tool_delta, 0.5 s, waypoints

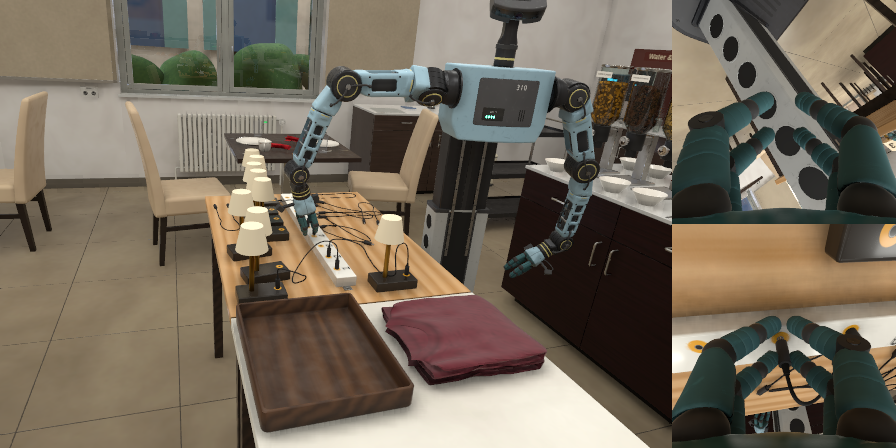R -50 605 1522, 21 95 24, -33 -16 93, 4, tips 18 -10 132, 19 10 131, -19 11 132, -19 -12 132. L 741 798 1699, -77 63 -1, -43 -53 -73, 17, tips 19 17 131, 19 -17 131, -19 -16 131, -19 17 131. Base. Camera 1465, 2 36 93, 100 -7 0

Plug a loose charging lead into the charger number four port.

R505498510500502500501i500500501m500479490r500524488 L500500500500500500501t500500499i500499499m500500500r500500500 B500500500
